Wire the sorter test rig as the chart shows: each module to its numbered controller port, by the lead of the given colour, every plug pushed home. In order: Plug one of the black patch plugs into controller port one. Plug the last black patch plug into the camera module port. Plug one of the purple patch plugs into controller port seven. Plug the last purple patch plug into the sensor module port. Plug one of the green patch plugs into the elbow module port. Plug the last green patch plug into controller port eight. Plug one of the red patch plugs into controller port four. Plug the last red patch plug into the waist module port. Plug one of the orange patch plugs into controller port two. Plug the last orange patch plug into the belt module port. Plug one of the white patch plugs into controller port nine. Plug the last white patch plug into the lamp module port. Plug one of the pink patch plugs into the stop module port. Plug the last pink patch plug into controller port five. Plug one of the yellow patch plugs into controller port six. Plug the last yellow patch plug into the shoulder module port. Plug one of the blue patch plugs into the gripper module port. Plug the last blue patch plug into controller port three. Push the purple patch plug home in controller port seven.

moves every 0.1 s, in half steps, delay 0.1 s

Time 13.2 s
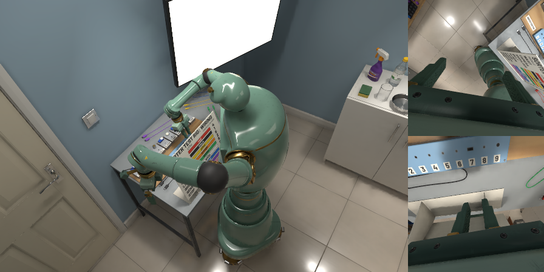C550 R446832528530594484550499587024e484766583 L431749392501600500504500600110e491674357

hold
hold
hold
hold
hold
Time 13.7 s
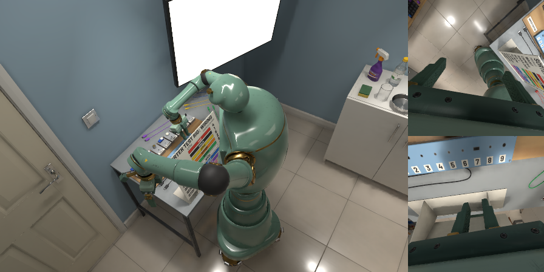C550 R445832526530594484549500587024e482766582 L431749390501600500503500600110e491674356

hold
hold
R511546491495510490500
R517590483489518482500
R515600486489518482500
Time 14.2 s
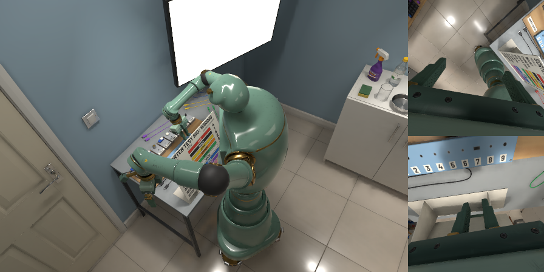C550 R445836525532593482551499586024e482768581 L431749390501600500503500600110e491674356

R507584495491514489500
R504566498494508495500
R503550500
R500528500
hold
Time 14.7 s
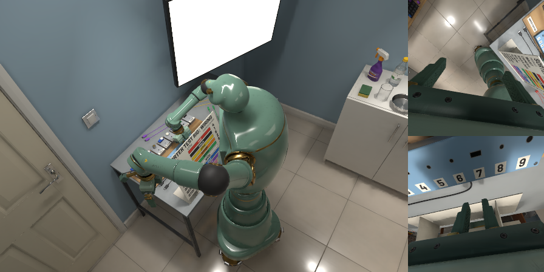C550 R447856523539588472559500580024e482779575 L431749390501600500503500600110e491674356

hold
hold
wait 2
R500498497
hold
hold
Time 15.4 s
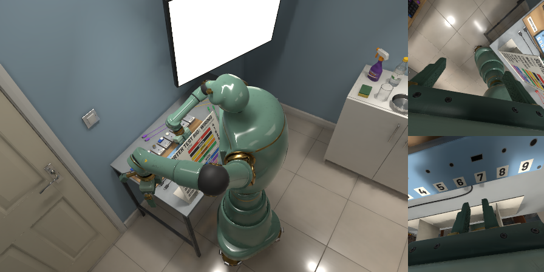C550 R447858523538588472560500580024e482779574 L431749390501600500503500600110e491674356

hold
R501508498503500503496
R501520498505500507500
R503532497509498514500
R503538497512498516500
R503538497509500514500
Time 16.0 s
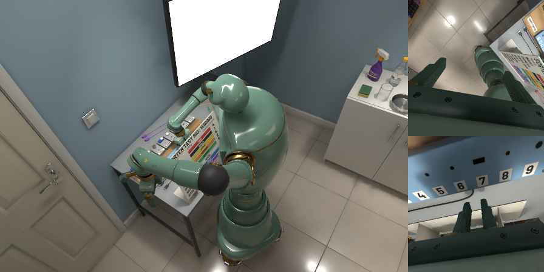C550 R447862523534591475559500581020e483781573 L431749390501600500503500600110e491674356

R501532498506500508500
R500526500
R500518500
R502510501
R502506501499500502481
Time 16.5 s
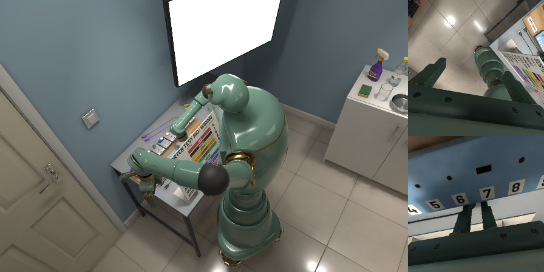C550 R448870522528594480559499581019e484784571 L431749390501600500503500600110e491674356

R502504501500500500500
hold
hold
hold
hold
R516492509
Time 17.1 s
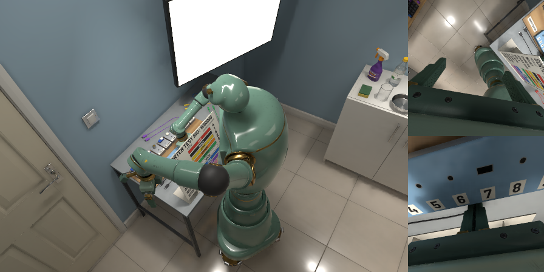C550 R447870522528594480559500581003e484784571 L431749390501600500503500600110e491674356

R532480518
R552474532
R566478546
R573486556498500499500
R571494559497500497500
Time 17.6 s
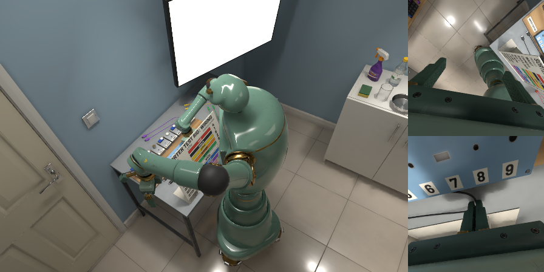C550 R457866529528594480559500581002e492778580 L431749390501600500503500600110e491674356

R570498563498500496500
R567498566
R563498568500500497500
R560498568497500497500
R559498572497500497500
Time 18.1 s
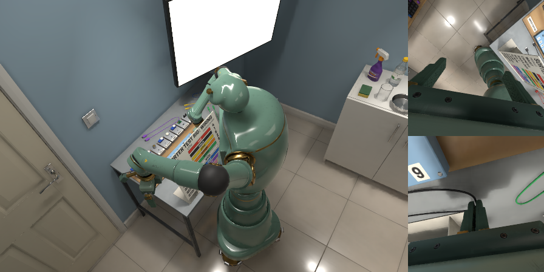C550 R475865546529593479559500581002e505767590 L431749390501600500503500600110e491674356

R556498575
R555498574500500497500
R555498574
R555498574500500497500
R556498573497500497500
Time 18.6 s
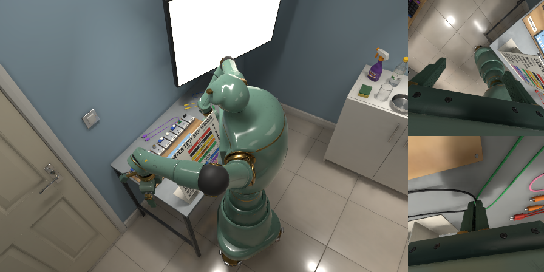C550 R491865566531592477559500581002e513755595 L431749390501600500503500600110e491674356

R556500573
R553504573
R547506565501500498500
R539508555
R531512543
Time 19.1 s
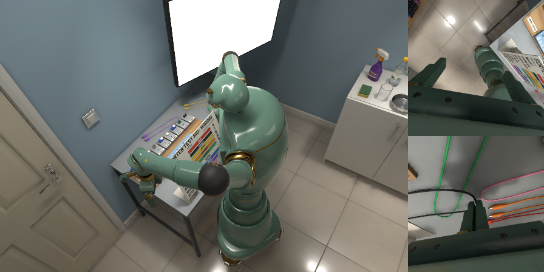C550 R504865583532591476559500581003e517748597 L431749390501600500503500600110e491674356

R523512531
R514508517
R503502505500500500500
hold
hold
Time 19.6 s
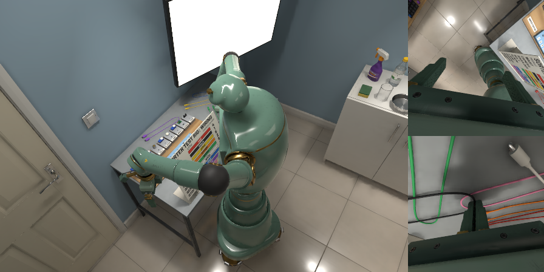C550 R510868592533591476559500581003e517750596 L431749390501600500503500600110e491674356

R508494507500496500500
R517490517498492499500
R528488532497488497500
R535490539497484495500
R535498539498484496500
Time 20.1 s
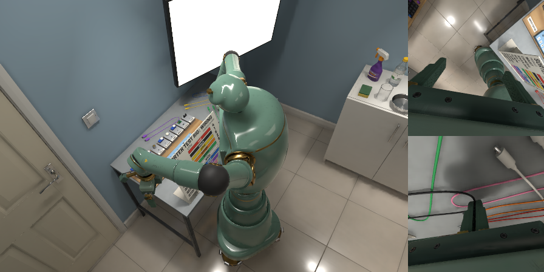C550 R513866595535591477555500584003e518748597 L431749390501600500503500600110e491674356

R529506533500486497500
R522510524
R515508519
R509504511
hold
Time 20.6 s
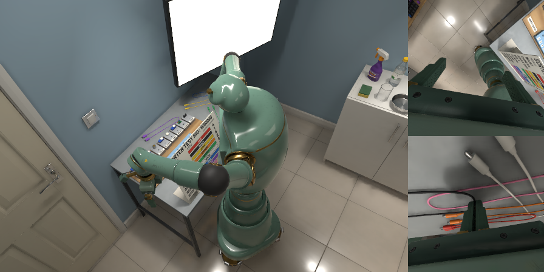C550 R520867604539590480547500588003e518750596 L431749390501600500503500600110e491674356

hold
hold
R500500500500500500518
hold
hold
hold
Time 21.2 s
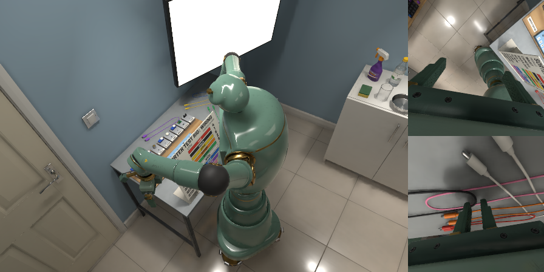C550 R520868604539590480547499589021e518750596 L431749390501600500503500600110e491674356

R498492499
R498478499
R496464502500500500530
R492452503
R487438497505508510500
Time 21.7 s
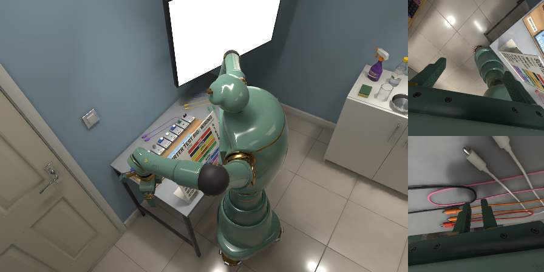C550 R520863604539590480546499589032e518746597 L431749390501600500503500600110e491674356

R485420481515520526500
R489420464522534535500
R498438453526544534500
R503462457522544527500
R501480469512534516500
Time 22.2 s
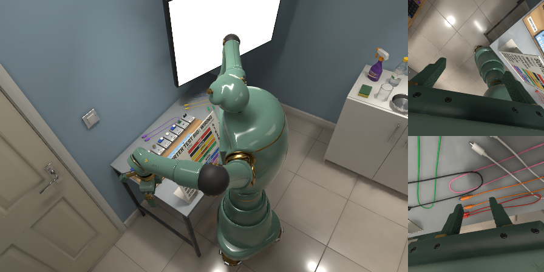C550 R517846598516598489565498576051e518720596 L431749390501600500503500600110e491674356

R500490482508524509500
R500494482505518507500
R501494477506518505500e431502491
R503494479506520505500e440504490
R506490478506528505500
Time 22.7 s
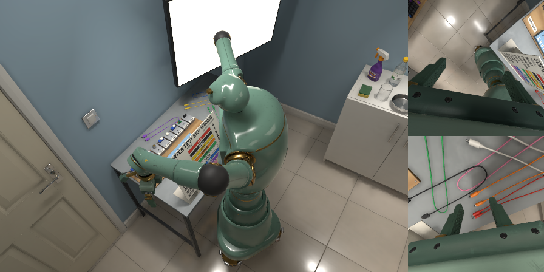C550 R517842592504600495582500558051e504715593 L431749390501600500503500600110e491674356

R509484468506544505500
R514480459504558501500
R514482456497564500500
R512484455489564501500
R511488454480562501500
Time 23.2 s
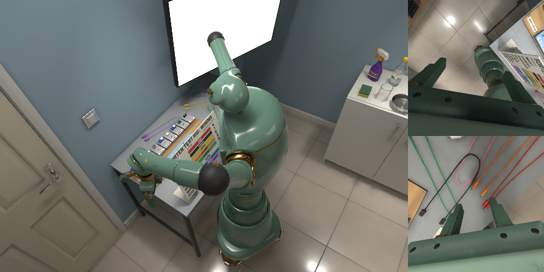C550 R520838583500600498598500518051e499713592 L431749390501600500503500600110e491674356

R509494463479550500500
R504498480487526499500
R502500494
hold
hold
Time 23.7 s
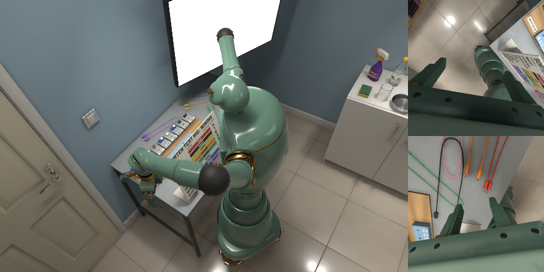C550 R522836576498599486599500483051e510710593 L431749390501600500503500600110e491674356

hold
hold
R502498501
hold
hold
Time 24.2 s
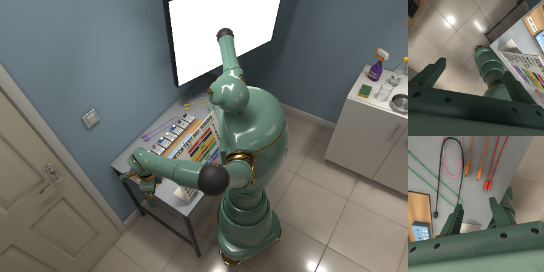C550 R522836576498599486599500484051e511710593 L431749390501600500503500600110e491674356

hold
B500500503
B498498511
B494495524
B491493538
R502500501 B489491550
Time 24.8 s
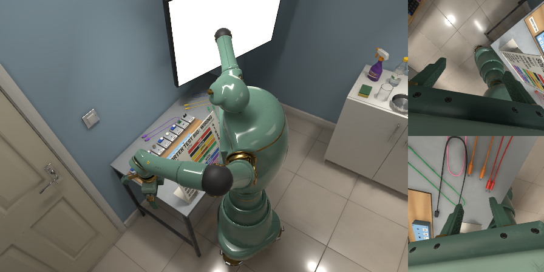C550 R518836576499599486599500487051e507710593 L434749387501600500500500600110e496674356

B487489560
B485487568
B484486573
B484485576
B484486575
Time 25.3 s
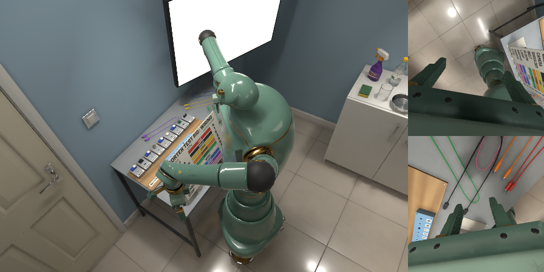C550 R499836578502599486599500510051e484710591 L460749374501600500477500597110e527674358

B484486573
B485487567
B487489560
B489491550
B491493537
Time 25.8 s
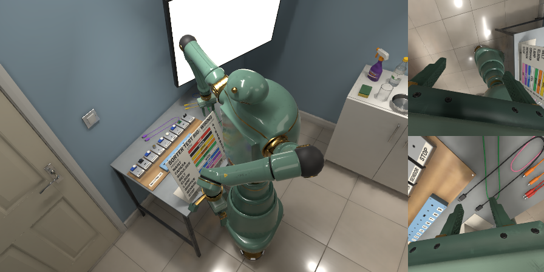C550 R477836574505599487594500535051e459710583 L491749368501600500453500588110e561674368

B494496523
B498498510
hold
hold
hold
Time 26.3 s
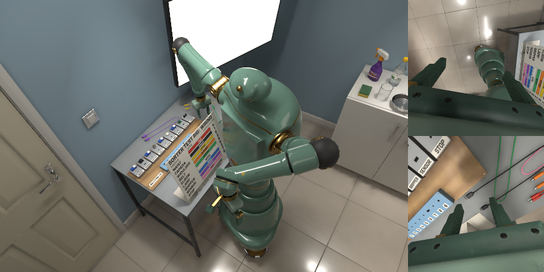C550 R471836572506599488591500542051e452710580 L501749367501600500446500584110e570674373

hold
R508502494491514498500e523500520
R515504486483528496500e544504535
R517506483481534494500e530512526
R517512480476540495500e493528508
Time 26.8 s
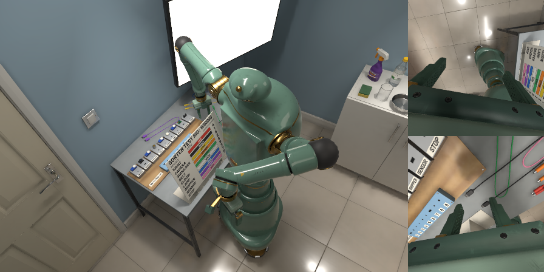C550 R472836570506598481594501533051e457711583 L501749367501600500446500584110e570674373

R515518476466546494500e482550506
R513524479459550496500
R509526484456550499500
R502526489455548506500
R497526492457548510500
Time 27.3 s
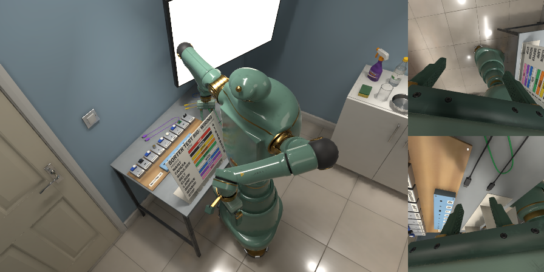C550 R476842565496587451600500491051e456724587 L501749367501600500446500584110e570674373

R492528493456548514500
R490528494457546519500
R489526498462542520500
R490524499469536521500
R493530499481524515500
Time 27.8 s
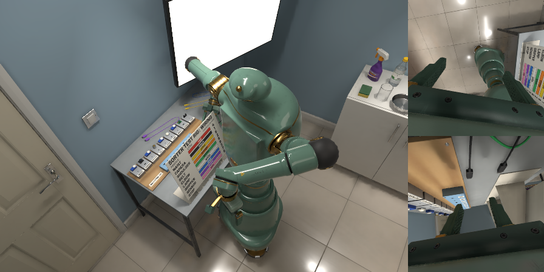C550 R474849563461559429587499451051e464751591 L501749367501600500446500584110e570674373

R494540500493512508500
R497532500
hold
hold
hold
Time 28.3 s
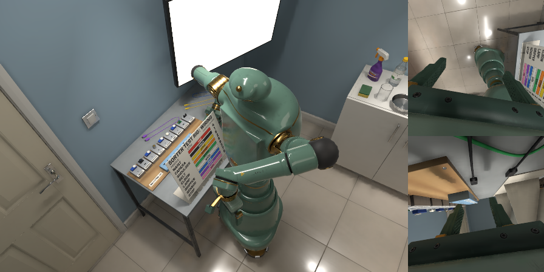C550 R473856563450550429581500442051e470763590 L501749367501600500446500584110e570674373

R497508495500502500471
R493516486500506500500
R492520482500508500500
R490522481500510500500
R490524481500510500500
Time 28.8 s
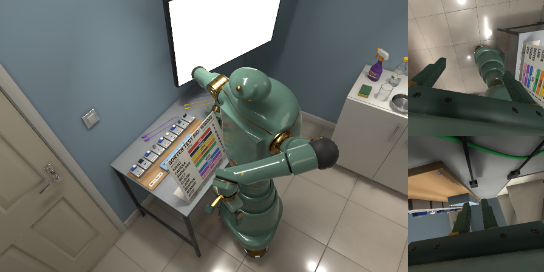C550 R472859561447550431579500439022e470765589 L501749367501600500446500584110e570674373

R492524482500508500500
R495522488500506500500
R497520492500504500500
R497518495
R498516496
